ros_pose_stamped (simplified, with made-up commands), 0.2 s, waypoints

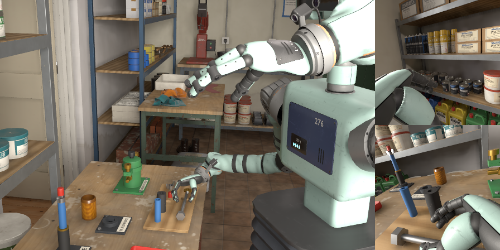R 235 -458 49, 38 76 -53, 89 -45 0, 33, tips 13 16 104, 20 62 105, 5 62 105. L 464 306 610, 53 -52 -68, -83 -47 -29, 81, tips 13 10 103, 18 -89 104, 3 -89 105. Base. Camera 676 786 719, -32 -90 -29, -94 33 3
right_pose: {position: {x: 0.2348, y: -0.4580, z: 0.0488}, orientation: {x: -0.745, y: -0.459, z: -0.412, w: 0.255}}
right_gripper: {position: 0.0333}
right_thumb: {thumb_x: 0.0127, thumb_y: 0.0162, thumb_z: 0.1043}
right_index: {index_x: 0.0197, index_y: 0.0621, index_z: 0.1052}
right_middle: {middle_x: 0.0053, middle_y: 0.0623, middle_z: 0.1051}
left_pose: {position: {x: 0.4638, y: 0.3060, z: 0.6100}, orientation: {x: 0.761, y: -0.509, z: 0.395, w: 0.074}}
left_gripper: {position: 0.0806}
left_thumb: {thumb_x: 0.0127, thumb_y: 0.0103, thumb_z: 0.1033}
left_index: {index_x: 0.0178, index_y: -0.0890, index_z: 0.1043}
left_middle: {middle_x: 0.0034, middle_y: -0.0895, middle_z: 0.1053}
base: {forward: 0.0000, left: 0.0000, turn_left: 0.000}

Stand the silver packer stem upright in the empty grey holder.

right_pose: {position: {x: 0.2358, y: -0.4575, z: 0.0314}, orientation: {x: -0.743, y: -0.462, z: -0.412, w: 0.255}}
right_gripper: {position: 0.0201}
right_thumb: {thumb_x: 0.0128, thumb_y: 0.0233, thumb_z: 0.1043}
right_index: {index_x: 0.0197, index_y: 0.0538, index_z: 0.1053}
right_middle: {middle_x: 0.0052, middle_y: 0.0540, middle_z: 0.1051}
left_pose: {position: {x: 0.4644, y: 0.3055, z: 0.6100}, orientation: {x: 0.761, y: -0.512, z: 0.392, w: 0.077}}
base: {forward: 0.0000, left: 0.0003, turn_left: 0.000}
